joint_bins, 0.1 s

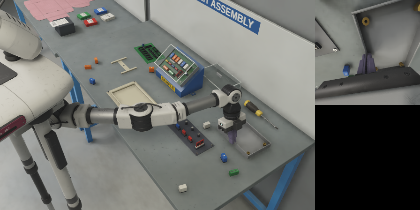R joints 67 96 -93 38 -99 90 -99, 683 -582 25, -10 -25 -96, 93 -36 0, 2. Torso joints 555. Base. Camera -196 -886 1044, 57 46 -68, 62 -78 -1

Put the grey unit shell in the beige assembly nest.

129 132 129 130 129 131 128 0 128 128 128 128
